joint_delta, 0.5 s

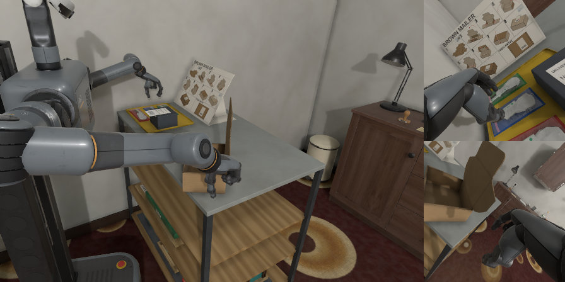R joints 9 108 -22 134 77 -25 24, 510 -272 966, 12 8 -99, 85 50 15, 39, tips 17 8 124, 27 84 125, 6 44 75, -13 40 67. L joints -31 56 44 107 63 -69 4, 363 668 934, 1 1 -100, -94 -35 -1, 44, tips 17 -17 124, 26 -77 125, 6 -77 125, -13 -40 67. Torso joints 620. Base. Camera 307 -894 1447, 23 86 -46, 97 -23 5

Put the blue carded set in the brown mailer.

R500500500500500500500501t500500500i500500500m500500500r500500500 L497496497500496499505528t500514500i501487500m500487500r500500500 B500500500
